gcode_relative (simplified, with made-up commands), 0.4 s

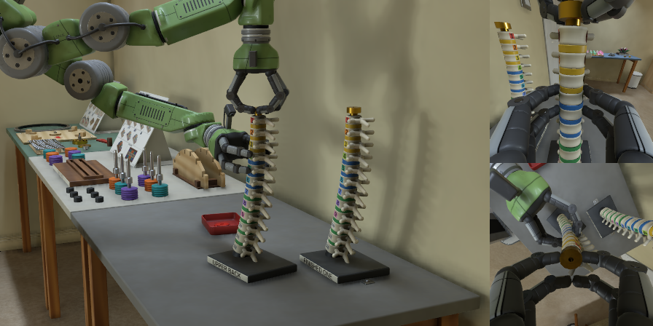R 611 -323 346, 0 0 -100, 91 -41 0, 23, tips 19 -20 131, 18 19 131, -18 9 127, -18 -8 127. L 615 -298 248, 29 -94 -17, -95 -30 0, 29, tips 18 22 146, 18 -23 146, -18 -24 146, -18 23 146. Base. Camera 213 -1713 520, 25 95 -19, 97 -26 -1

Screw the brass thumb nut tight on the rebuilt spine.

T1 G91 G1 X-8.4 Y11.5 Z-0.7 A-0.1 B-0.1 C-48.6 S8.3
T1 M100 (thumb) 0.0 -2.2 1.2
T1 M100 (index) 0.0 4.0 2.1
T1 M100 (middle) 0.0 2.9 0.9
T1 M100 (ring) 0.0 -4.8 1.4
T2 G91 G1 X0.0 Y0.0 Z0.0 A0.0 B0.0 C0.0 S14.0
T2 M100 (thumb) 1.2 0.0 0.0
T2 M100 (index) -1.0 -1.1 1.0
